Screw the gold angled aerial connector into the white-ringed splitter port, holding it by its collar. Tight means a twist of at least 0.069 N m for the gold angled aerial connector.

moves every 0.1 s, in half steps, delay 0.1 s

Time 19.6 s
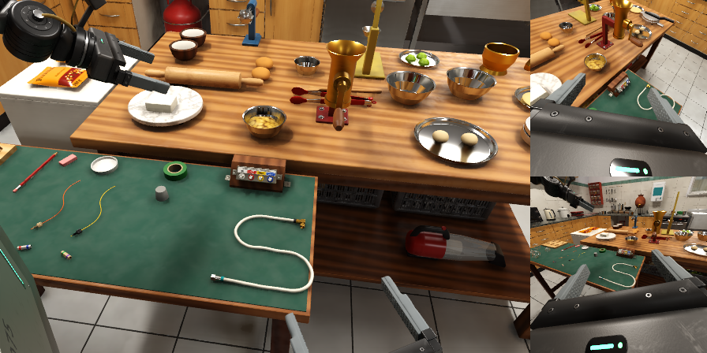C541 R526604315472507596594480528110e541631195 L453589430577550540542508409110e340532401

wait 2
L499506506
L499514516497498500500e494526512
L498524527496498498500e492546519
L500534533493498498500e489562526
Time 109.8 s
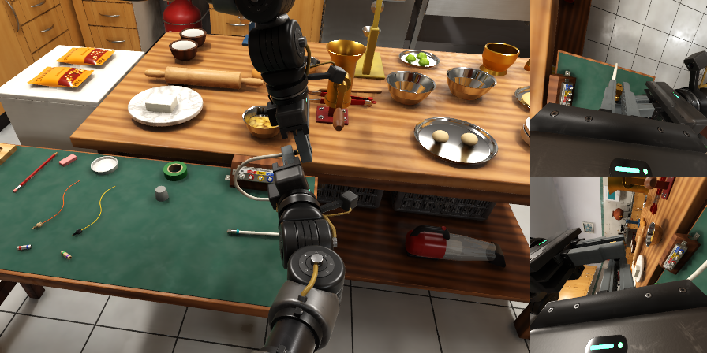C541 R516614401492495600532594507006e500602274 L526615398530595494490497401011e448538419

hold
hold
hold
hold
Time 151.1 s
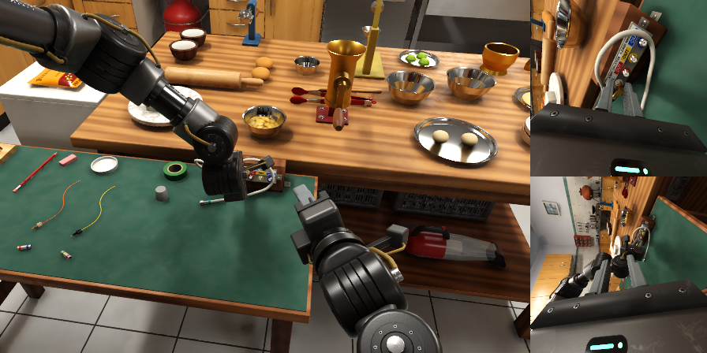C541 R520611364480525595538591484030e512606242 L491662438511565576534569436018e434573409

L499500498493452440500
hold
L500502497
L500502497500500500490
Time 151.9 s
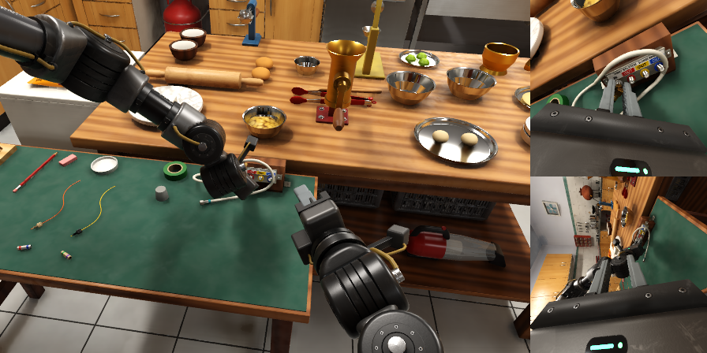C541 R521611364480525595538591484030e512606242 L492662438511564576571548448013e430575409

L497500500500500500494
L497500500502504506494
L497500500505530536495
L497500500510558570495
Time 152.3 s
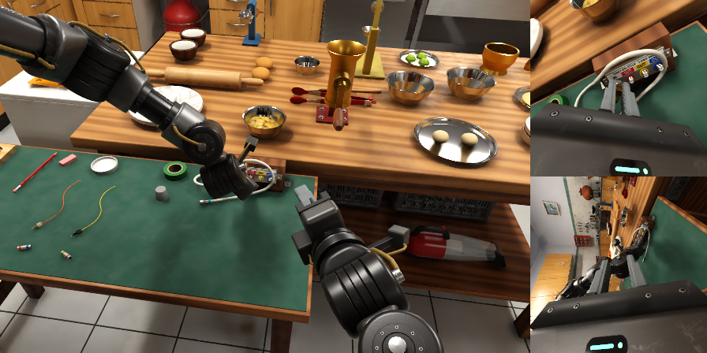C541 R521611364480525595538591484030e512606242 L492662438512564576570549448011e431575409

L497500500514574589500e542474499
L497500500514578592500
L497500500514578592500
L496500501515578594500
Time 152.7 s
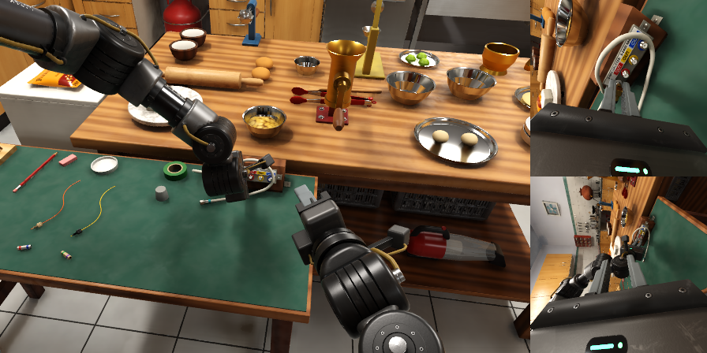C541 R521611364480525595538591484030e512606242 L492663438511564576508575435011e438571409

L496498501514578592500
L496498501513574588510
L496498501510546557507
L497496502505518524500
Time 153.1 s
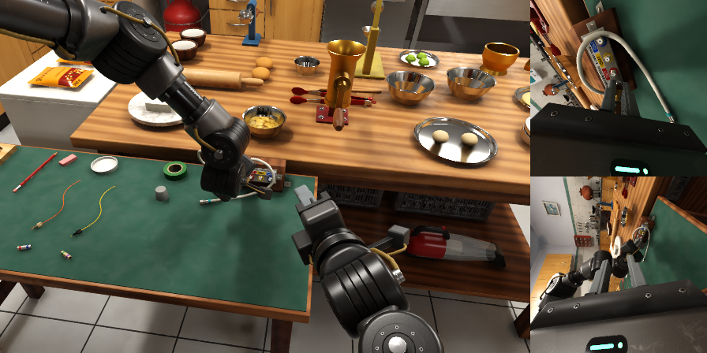C541 R521611364480525595538591484030e512606242 L492663438512565575432561458011e449564406

L498498501501504504500
L502500499498496494500
L500502497494470465500
L500500497490442433500
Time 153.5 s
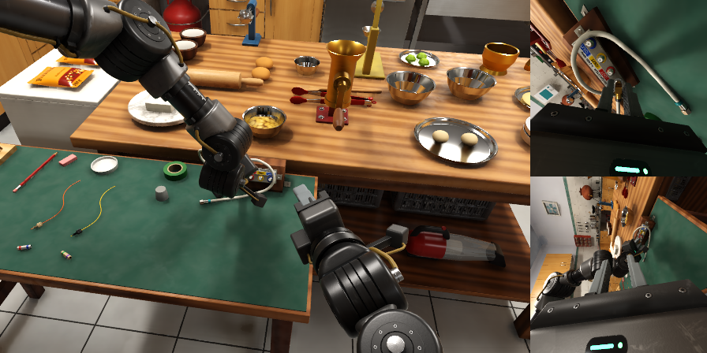C541 R520610364480525595538591484030e512606242 L491662439511564576424554465018e451564405

L500500500487426412500
L500500500488422407500
L498500501488420407500
L500500500488422407500
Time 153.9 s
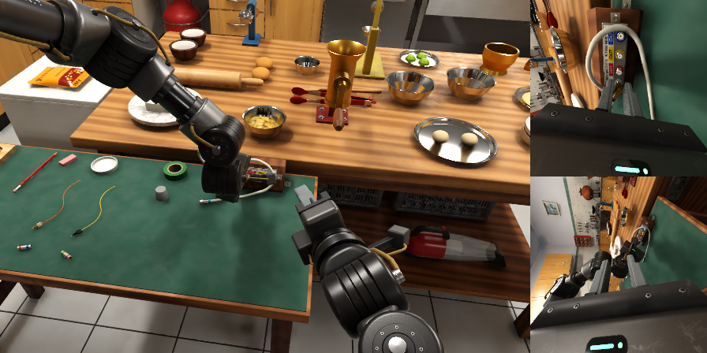C541 R521611364480525595538591484030e512606242 L491663438511564576483576438018e442569408

L500500500488422407500
L499500498487428412500
L499502498491452442500
hold
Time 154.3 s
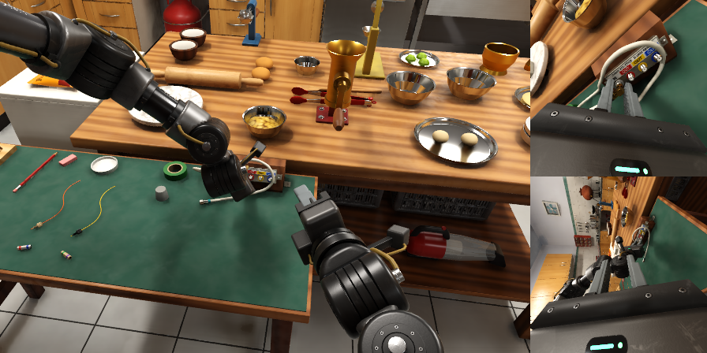C541 R521611364480525595538591484030e512606242 L491662438511564576560557444019e432575409

hold
L500502497500502500491
L500502497500502500491
L500502497500500500491
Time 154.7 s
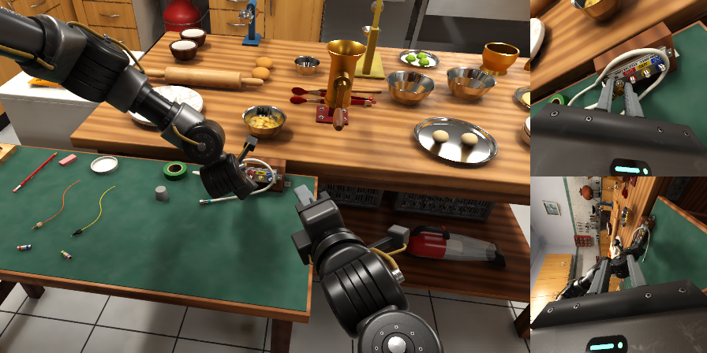C541 R521611364480525595538591484030e512606242 L491662439511564576571549449019e430576409

L499502498498500501491
L497502500498500501493
L497502500500502500493
L497502500502506506494
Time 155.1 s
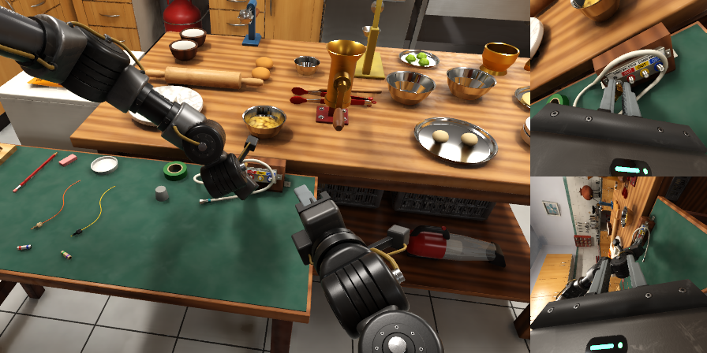C541 R521611364480525595538591484030e512606242 L492662438511565576571548448012e430576409

L497502500505530536494
L497502500510558570495
L497502500514576589500
L497500500514578592500
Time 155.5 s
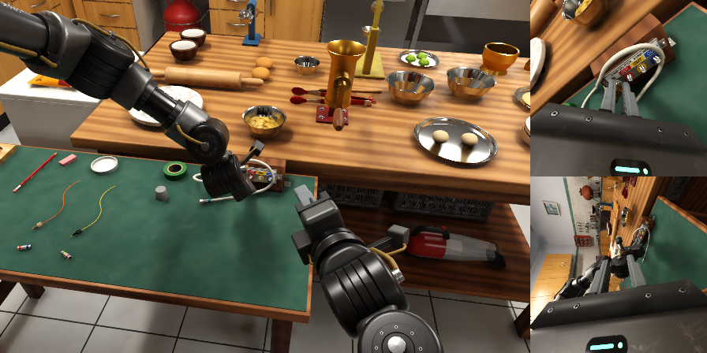C541 R521611364480525595538591484030e512606242 L492662438512564576547563439011e434573409

L496500501515578594500
L496500501513572588500e547476490
L496498501509548558500
L496498501504520525500
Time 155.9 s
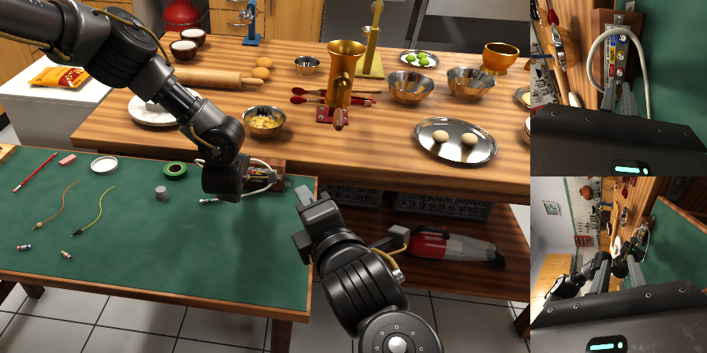C541 R521611364480525595538591484030e512606242 L492663438512564576468575441011e444567407

hold
hold
L497498500500500500500
hold
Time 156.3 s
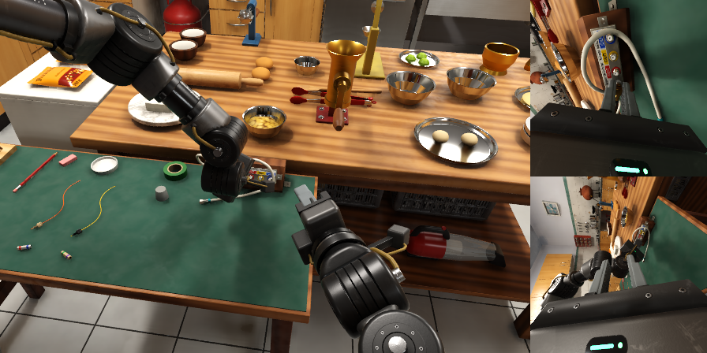C541 R521611364480525595538591484030e513606242 L492663438512565575455571446011e446566407

hold
hold
L497498500500498500510
L497498500500498500507
hold
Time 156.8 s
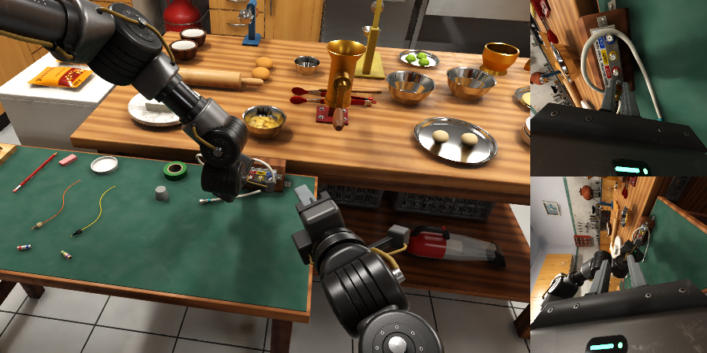C541 R521611364480525595538591484030e513606242 L492663438512565575454571446011e446566407

hold
L502500499499498496500
R500500500 L503500500498478474500
L501500502495456449500
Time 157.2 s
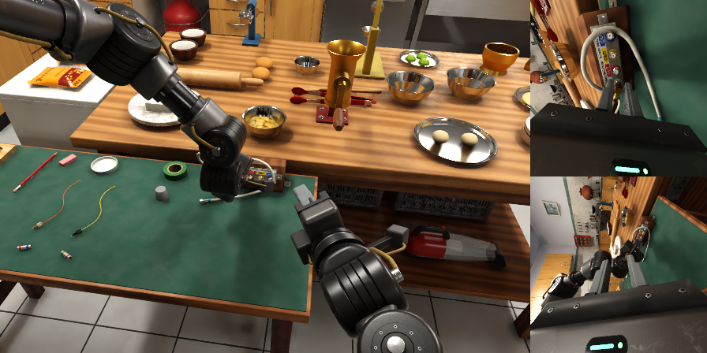C541 R521611364480525595538591484030e513606242 L491663438512565575457572445018e445566407

L498500501494460455500
L498498501496480475500
hold
L500500500500500500482
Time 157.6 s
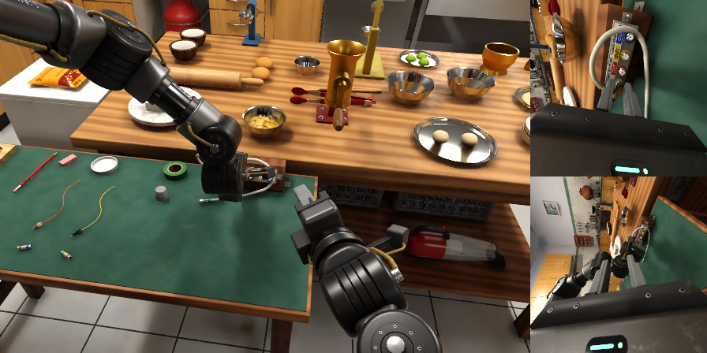C541 R520610364480525595538591484030e512606242 L491662438511564576489577437018e441569408

R502500499
hold
hold
hold
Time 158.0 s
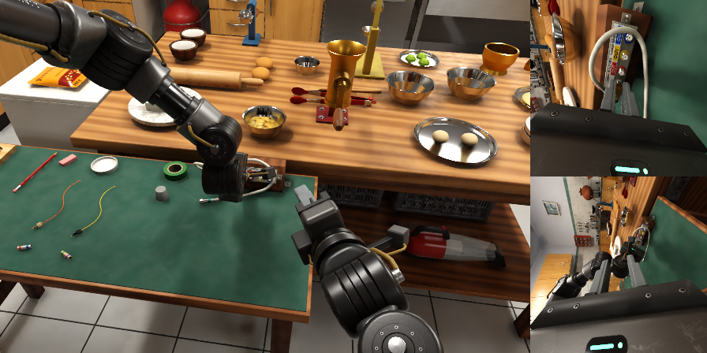C541 R521611364480525595538591484030e513606242 L491663438511564576488576437011e441569408

L498498501502504506500
L498498501502510513500
L498498501503514518500
L498498501503516518500
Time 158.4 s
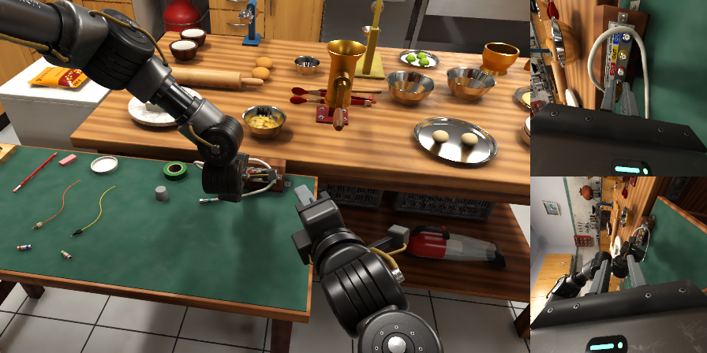C541 R521611364480525595538591484030e513606242 L491663438511565576481576438011e442569408

L498498501504516519500
L498498501504516519500
L500498500504516519500
L500498500503516518500
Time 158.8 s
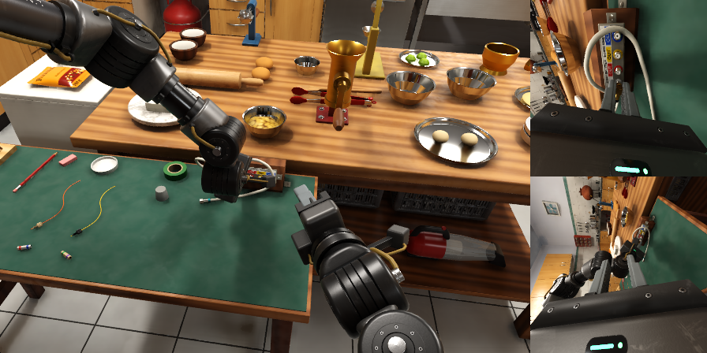C541 R521611364480525595538591484030e513606242 L491663438511564576465574443011e444568407

L500498500502512513500
hold
hold
hold
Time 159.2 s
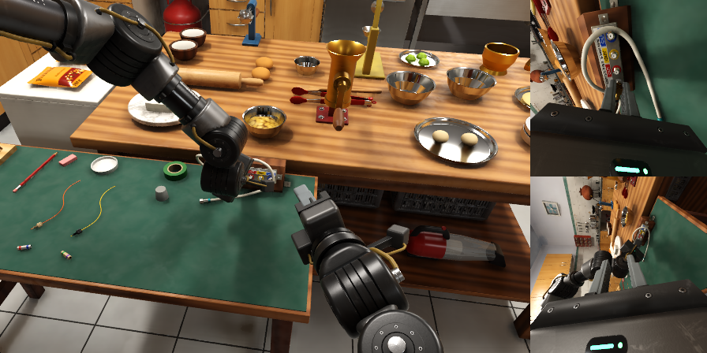C541 R521611364480525595538591484030e513606242 L491663438511564576456571446011e446567407

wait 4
L502498499500500500510
L502498499500500500508
hold
hold
L499500498500492490500
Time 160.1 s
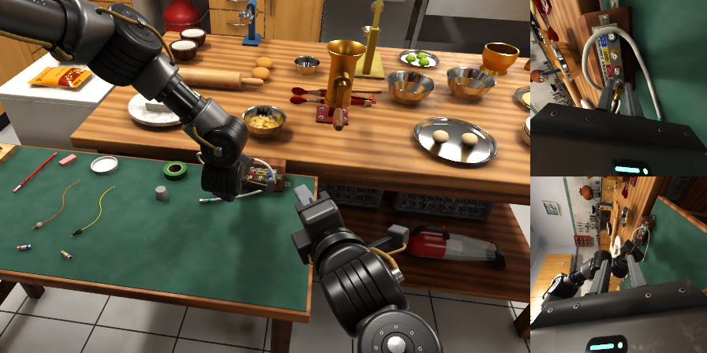C541 R521611364480525595538591484030e513606242 L491662438511564576456571446019e446566407

L500500500495468464500
L498500501492456449500
L497500502495470464500
L499500498498488484500
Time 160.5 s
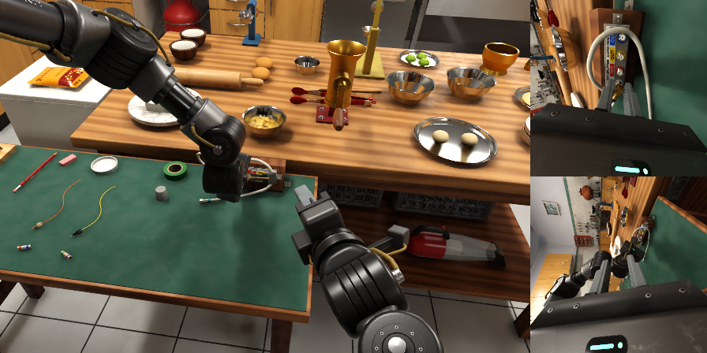C541 R521611364480525595538591484030e513606242 L491662438511564576480576438019e443568408

hold
L502500499500500500481
L500500500
hold
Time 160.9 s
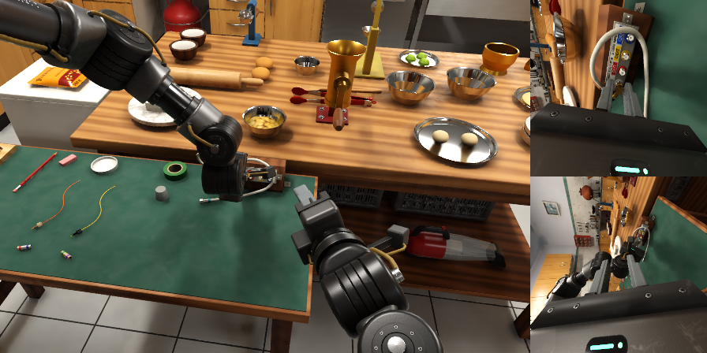C541 R521611364480525595538591484030e513606242 L491662438511564576489577437019e441569408

hold
hold
hold
L498498501500502503500
L498498501502508509500
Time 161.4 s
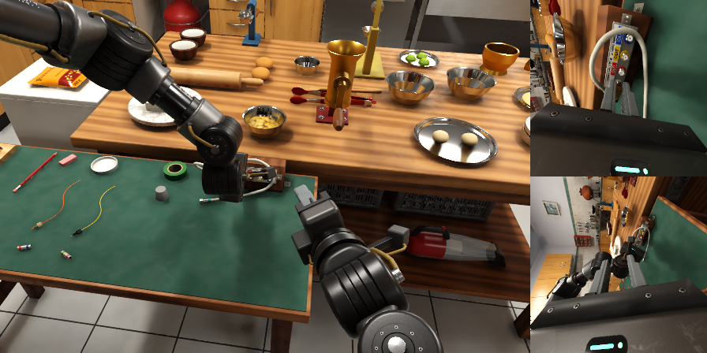C541 R521611364480525595538591484030e513606242 L491662438511564576488577437011e441569408

L498498501502514516500
L498498501504516519500
L498498501506516521500
L498498501504516519500
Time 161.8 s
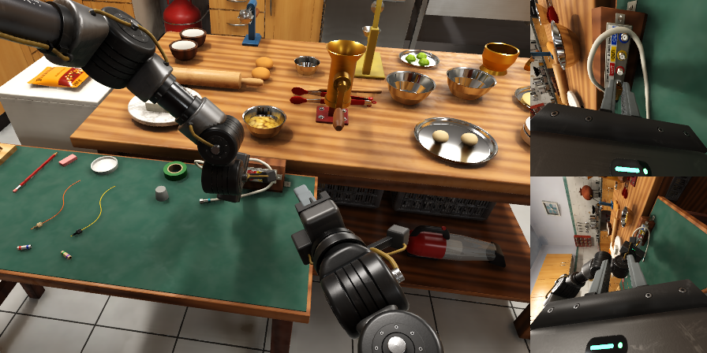C541 R521611364480525595538591484030e513606242 L491662438511564576475576439011e444568408

L500498503503516520500
L500498503503516520500
L500498503503514518500
hold
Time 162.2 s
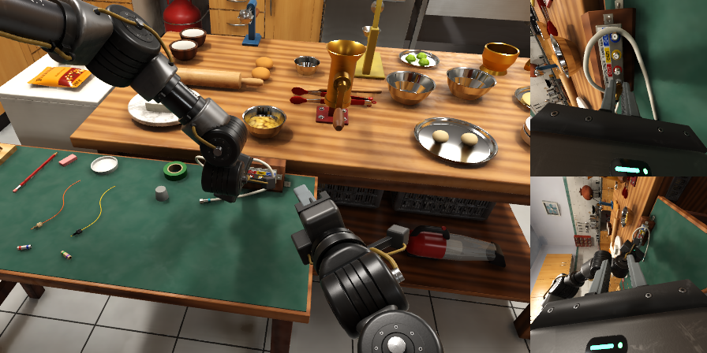C541 R521610364480525595538591484030e513606242 L491662438511565575460572444011e445567407

L500498503502504503500
hold
hold
L500498503500500500510
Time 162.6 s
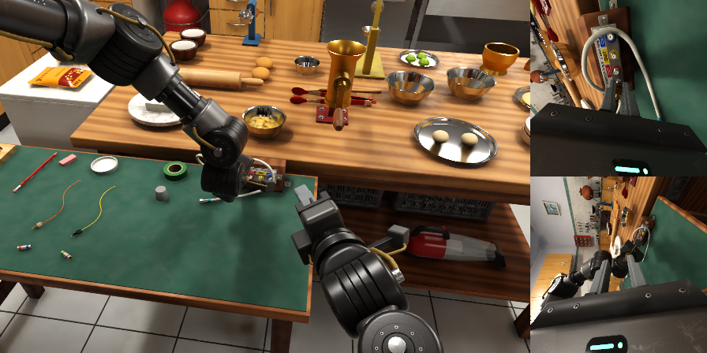C541 R521611364480525595538591484030e513606242 L491662438511565576455571446011e446566407

L500498503500500500508
L500500500
hold
hold
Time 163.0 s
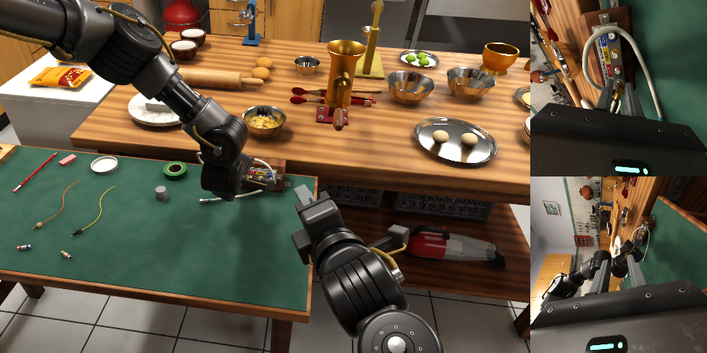C541 R521611364480525595538591484030e513606242 L491662438511565575455571446019e446566407

L500500500
L501502502502498499500
L500502503497482480500
L501502502494462455500
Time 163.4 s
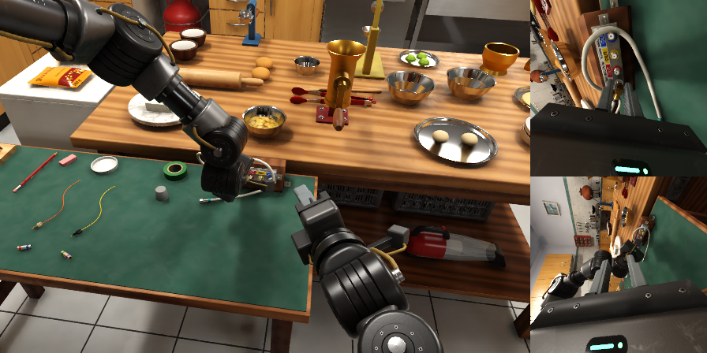C541 R521611364480525595538591484030e513606242 L491663438511564576457572445019e446566407

L498500501490450440500
L497500500491448437500
L500498500494462455500
hold
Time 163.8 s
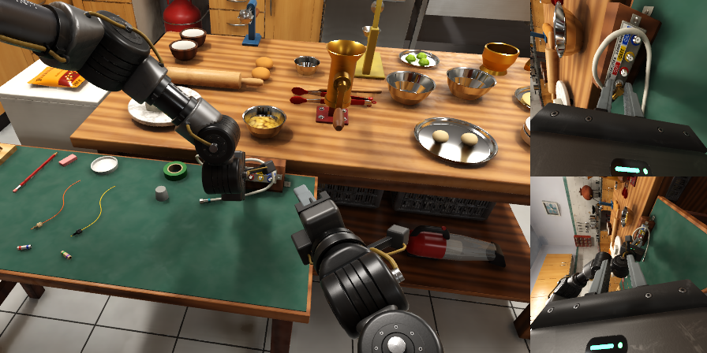C541 R521611364480525595538591484030e513606242 L491663439511565576506575435019e440570409

L500500500501496494500
L499500498500500500481
hold
hold
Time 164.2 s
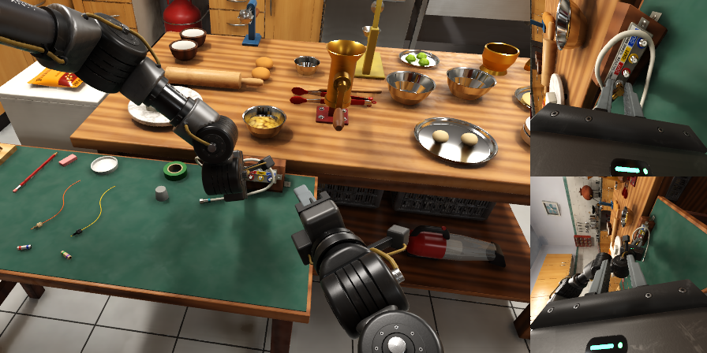C541 R521611364480525595538591484030e513606242 L491663439511564576513575435019e438571409

hold
L498498501
L498498501502506506500
L498498501504512515500
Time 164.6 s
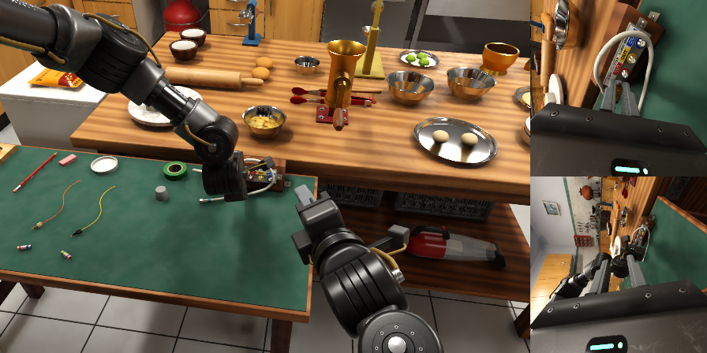C541 R521611364480525595538591484030e513606242 L492663438511565575512575434011e438571409

L498498501504516522500
L498498501504518522500
L498498501504520522500
L498498501504518522500
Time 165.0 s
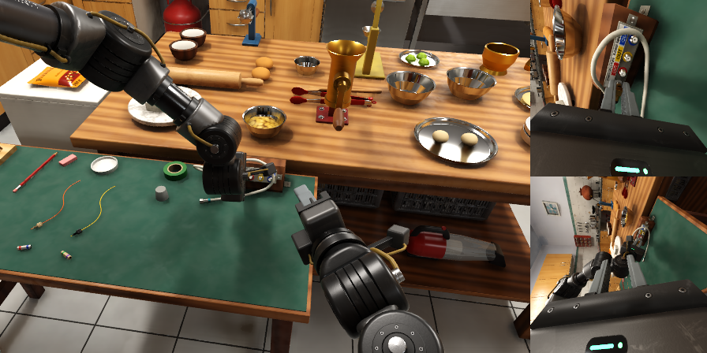C541 R521611364480525595538591484030e513606242 L492663438511565576494576436011e441570408

L498498501504518522500
L498498501504518522500
L498498501504518522500
L498498501504518522500
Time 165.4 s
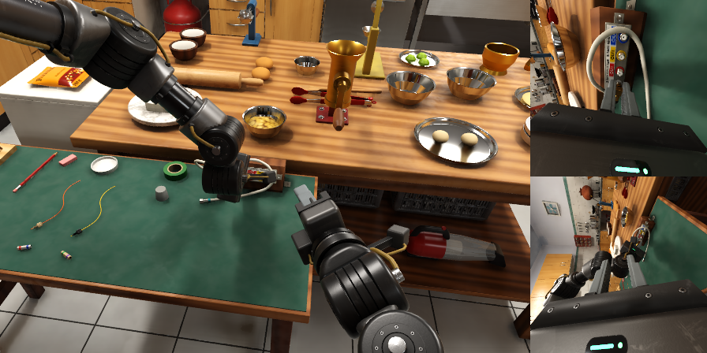C541 R521611364480525595538591484030e513606242 L492663438511565576475575439011e443568408

L498498501504520522500
L498498501504518522500
L498498501504512515500
hold
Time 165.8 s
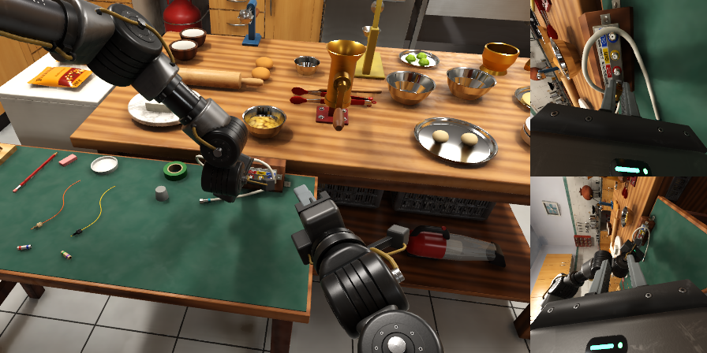C541 R521611364480525595538591484030e513606242 L491663438511565576457572445011e446567407

L500498503501502502500
hold
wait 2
L500500500500500500500
hold
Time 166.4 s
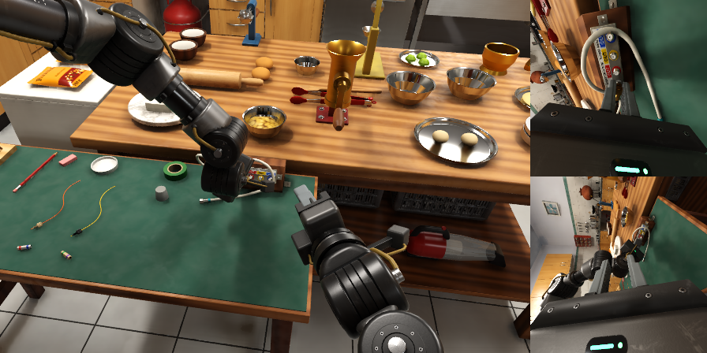C541 R521611364480525595538591484030e513606242 L491663438511564576455571446011e446566407

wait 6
L500500500500500500510
L500500500500500500508
hold
hold
L500500500500498497500
